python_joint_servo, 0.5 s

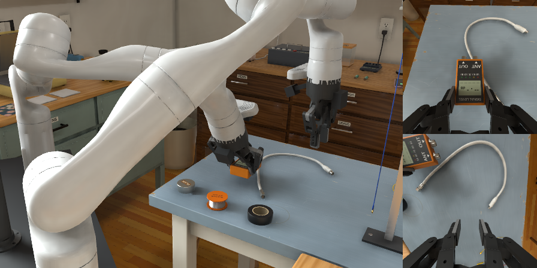R joints 1 52 -39 51 32 82 82, 675 -167 132, 6 0 -100, 92 38 6, 34. L joints 88 67 70 67 -29 69 -70, 497 -108 61, 45 31 -84, 57 -82 0, 49. Camera 24 -908 514, 38 84 -38, 91 -41 1
right.servo_j([0.017, 0.909, -0.685, 0.897, 0.560, 1.425, 1.424])
right.gripper.move(0.034)
left.servo_j([1.537, 1.166, 1.228, 1.164, -0.513, 1.201, -1.220])
left.gripper.move(0.049)

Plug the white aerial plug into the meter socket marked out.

right.servo_j([0.112, 1.012, -0.608, 0.714, 0.566, 1.457, 1.237])
left.servo_j([1.590, 0.781, 0.950, 1.539, -0.192, 0.726, -0.876])
left.gripper.move(0.040)
